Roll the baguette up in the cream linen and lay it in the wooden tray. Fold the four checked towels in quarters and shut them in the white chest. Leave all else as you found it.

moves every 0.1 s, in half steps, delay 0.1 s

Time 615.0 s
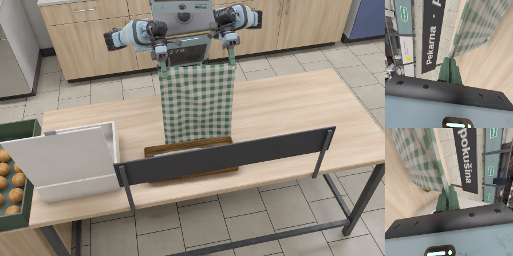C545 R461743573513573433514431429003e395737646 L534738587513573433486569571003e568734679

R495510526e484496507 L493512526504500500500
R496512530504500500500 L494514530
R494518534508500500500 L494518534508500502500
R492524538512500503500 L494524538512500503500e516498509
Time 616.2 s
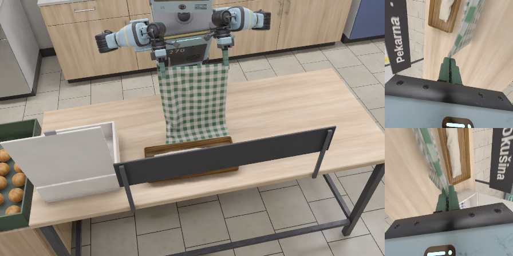C545 R456761598509587452516451414003e383741648 L528757613509587452483549586003e579739684

R491550554518500503500 L489550553518500503500e520514507
R491550554518500503500 L491552554518500503500e518516505
R489552553518500503500 L489552551518500505500
R489550551518500503500 L489548549518500505500
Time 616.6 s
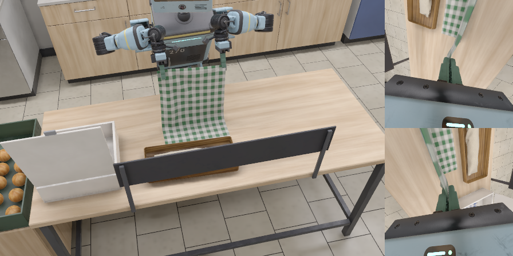C545 R454772610507593463517463409003e379745649 L526768624507593464482537591003e584742685

R491550550518498503500 L489550551518500503500
R491548548518500503500 L489550549516500503500
R491550548518500503500 L491550548516500503500
R491550548516500503500 L491550548516500503500
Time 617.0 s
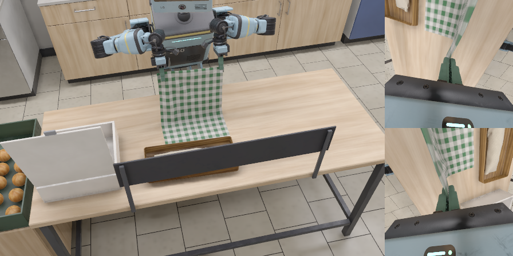C545 R452783621505597475518475405003e375749649 L524779635505597475481525595003e587747685

R492550546516500503500 L490550545518500503500e510518501
R492548544516500503500 L490548545516500503500
R492548544516500503500e490516501 L490550545516500503500
R492548544518500503500e492514502 L492550546516500503500
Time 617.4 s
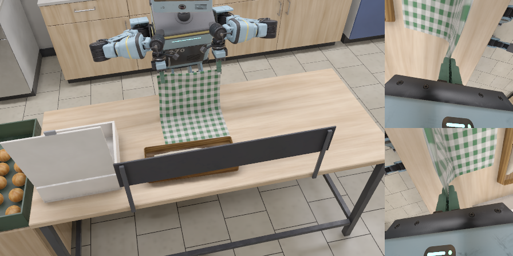C545 R450794631503599486519486403003e373754649 L522789645503599486481514597003e589751685

R492548544518500505500 L492550546518500505500
R492548542516500503500 L492548544516500505500
R492550542514500503500 L492552544514500503500
R492550542512500503500 L490552545512500501500
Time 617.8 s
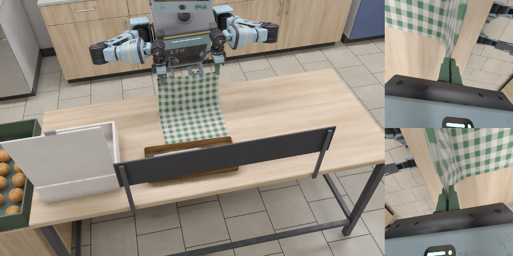C545 R448803639501600497519497402003e371758649 L520799654500600497481503598003e592757685

R492550544512500503500 L490554545512500503500e506522500
R492550542512500503500 L492554546512500503500
R492550540512500503500 L492552544512500503500
R492550540512500501500 L492552544514500503500
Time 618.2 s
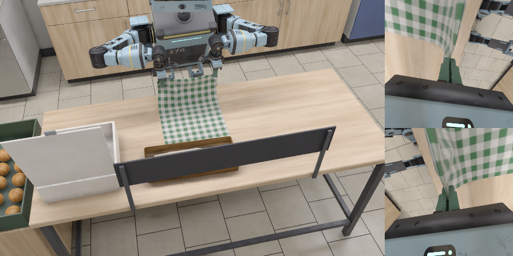C545 R446816649498600507519507402003e369763649 L518812665499600507481493598003e593763685

R492544536512500501500 L492546540512500503500
R494538534512500503500 L492544538512500503500
R494534532508500502500 L494540534508500502500
R494532530504500502500 L494538532504500502500
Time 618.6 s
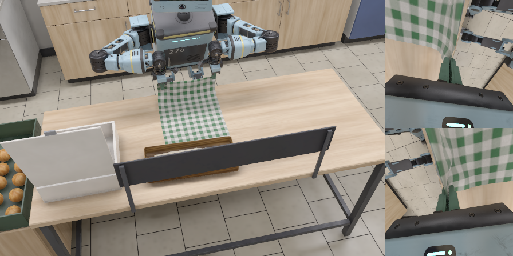C545 R445824656497599514519515403003e368769648 L517821673497599515481485597003e594770685

R494530528504500500500e496508502 L494536532504500500500
R495528526504500500500 L492534530504500500500
R495526522504500500500 L494532528504500500500
R497524520504500500500 L495526524504500500500e498512498
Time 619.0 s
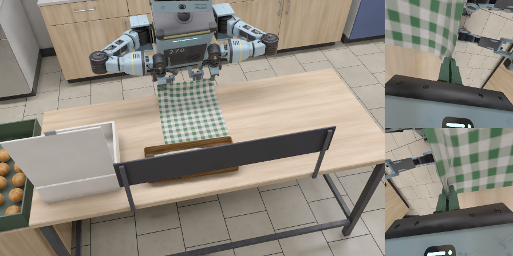C545 R444831663496598518518518403003e368771649 L515830681496598518481482596003e594775685

R497516516504500500500 L497520518504500500500e502508500
R497508510504500500500 L497512512504500500500e502508500
R498504504 Le502504500
R500502502 L500502502
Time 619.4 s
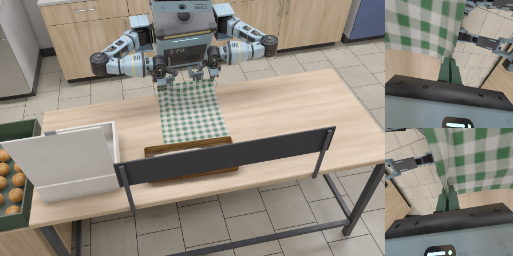C545 R443835666496598520518520404003e368774649 L514834684496598521481479596003e594777685

hold
hold
hold
R500500500500500500513 L500500500500500500514
hold
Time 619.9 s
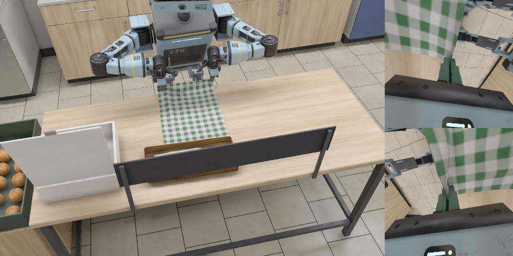C545 R443835666496598520518520404004e368774649 L515834684496598521481479596003e594777685

hold
hold
R500500500500500500516 L500500500500500500516
hold
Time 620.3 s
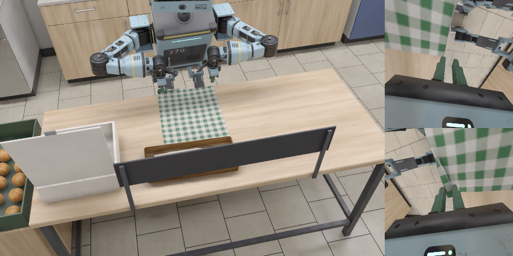C545 R443835666496598520518520404023e368774649 L515834684496598521481479596024e594777685

hold
hold
R500500500500500500516 L500498500500500500516
R500498502
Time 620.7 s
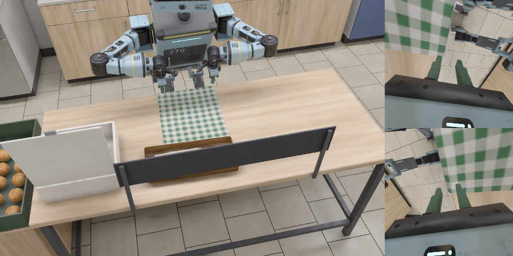C545 R443835666496598520518520404032e368774649 L515834684496598521481479596033e594777685

hold
L500500502
R500498500 L500498500
R500488498 L500488498498500500500
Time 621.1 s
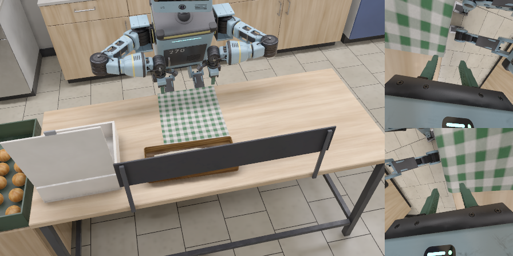C545 R443834666496598520519520404048e368774649 L514834685496598521481479596049e594777685

R500476498498500500500 L500478496
R500464498 L500466496498500500500
R500458496496500500500 L502460492496500500500
R500462494 L503462488
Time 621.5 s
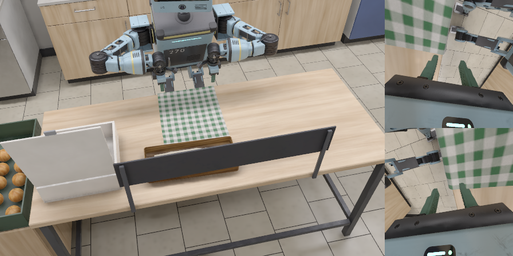C545 R443828666497598519519519404048e367772649 L515828683496598519481481596049e594775685

R500472492498500500500 L503472486496500500500
R501484482496500500500 L503484474494500498500
R502496472492500500500 L502496460494500498500
R502500456492500498500 L501500444494500500500e492492494
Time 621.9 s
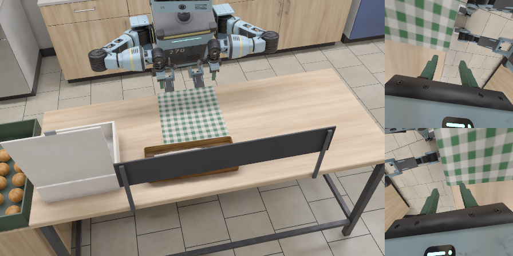C545 R443823663497599516519516403048e367768649 L515823679497599515481485597049e594771685

R501500442492500498500e496494504 L504502430492500500500
R500500434492500500500 L504500422492500498500
R502500432492500500500 L504500420492500498500
R501500436492498498500 L504500426492500498500
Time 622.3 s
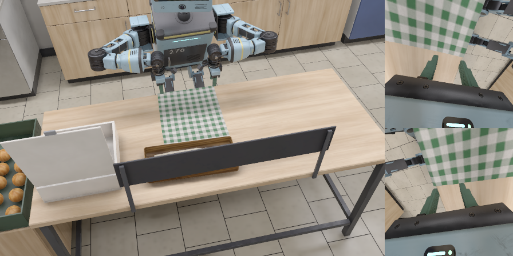C545 R444823650498599510519510402048e367768650 L516823664498599510481490598049e592770683

R503500440490500497500 L504500432490500499500
R503508446 L503506440492502500500
R505516452494502500500 L505516448494502500500
R504526454 L505528452496502500500
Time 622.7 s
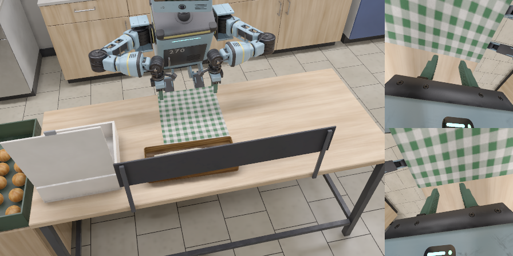C545 R444824638499600505519505402048e367769649 L517824649499600505482495598049e588770680

R504534456496502500500e510508493 L504534454496502500500
R504536460496502500500 L506536458496502498500e488510491
R504534464496502498500 L504536466496502498500
R503528474496504498500 L501528474496502500500
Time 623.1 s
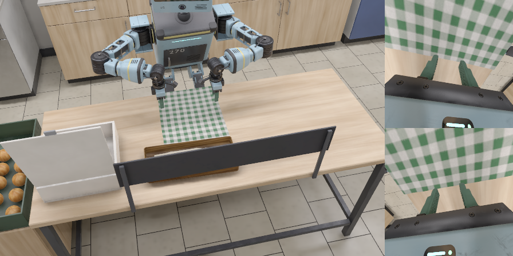C545 R445831629499600502517502402048e370771647 L518831640500600502483498599049e586774678

R501522484496502500500 L503522484496502500500
R502508492 L502508492
L500502498
R500500500
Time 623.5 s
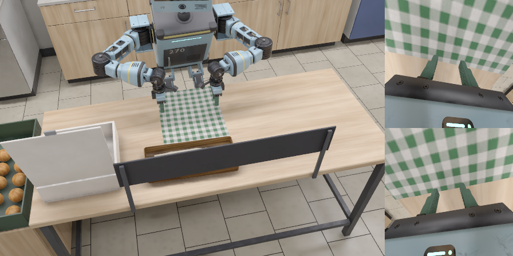C545 R446835626500600500516500401048e371773647 L518835637500600500484500599049e585776677

L500500500
R500502500 L500502500
R502512500 L502512500
R502522498 L502522500
R502530496 L502530500
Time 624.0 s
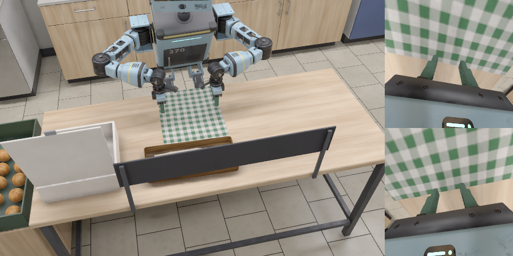C545 R446837626500600500516500401048e371773647 L518837637500600500484500599049e585776677

R502530496 L502530500
R502524498500502500500 L502524500
R500514500 L502514500
R500508502 L502508500
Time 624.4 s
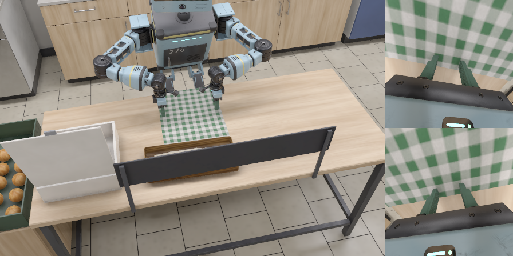C545 R446842625500600500516500401048e372776646 L518842637500600500484500599049e585779677

L500504500
R500502500
hold
L500502500
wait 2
R500502498 L500504500
R500504498
R500504500
hold
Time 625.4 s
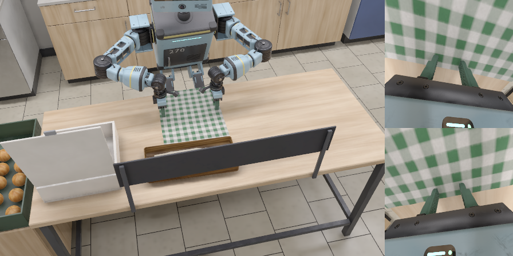C545 R446843625500600500515500401048e372777646 L518843637500600500484500599049e585780678

hold
R498504500500500500490 L500504500500500500490
R498504500500500500490 L502504500500500500490
R498504500500500500490 L502504500500500500490
R498504500500500500490 L504504500502500500490
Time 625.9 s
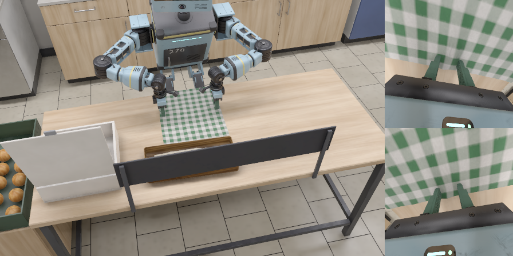C545 R446843625500600500515500401038e372777646 L519843637500600500484500599039e585780678

R496504500500500500490 L504504500502500500490
R496504498500500500490 L504506500500500500490
R496504498500500500490 L504504500500500500490
R496504498500500500491 L504504500500500500490
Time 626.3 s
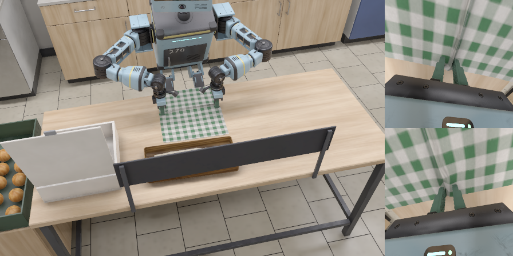C545 R446843625500600500515500401018e371777647 L519843637500600500484500599019e585780678

R496504500500500500494 L504506500500500500491
L502504500500500500495
R498504498500500500495 L502504500500500500495
hold
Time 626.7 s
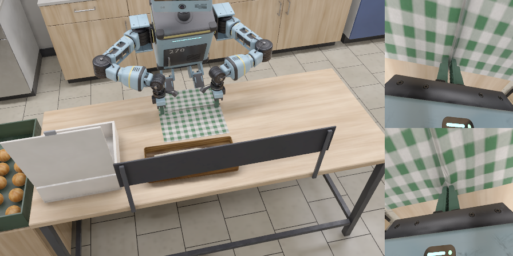C545 R445843625500600500515500401002e371777647 L519843637500600500485500599003e586780678

hold
hold
hold
hold
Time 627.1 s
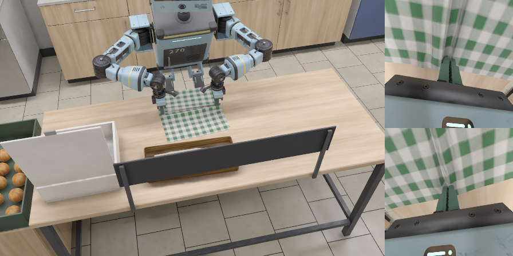C545 R445843625501600500515500401002e371777647 L519843637500600500485500599003e586780678

hold
hold
hold
hold
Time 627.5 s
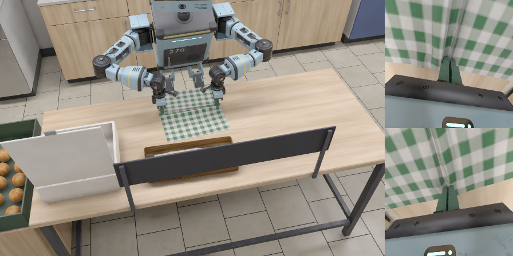C545 R445843625501600500515500401002e371777647 L519843637499600500485500599003e586780678

hold
hold
hold
hold
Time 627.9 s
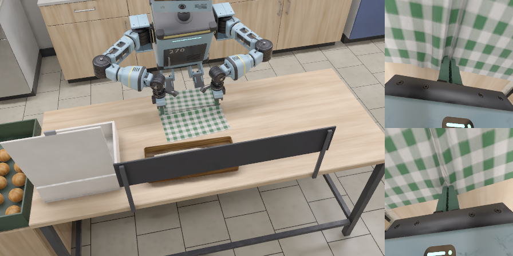C545 R445843625501600500515500401002e371777647 L519843637499600500485500599003e586780678

hold
hold
hold
hold
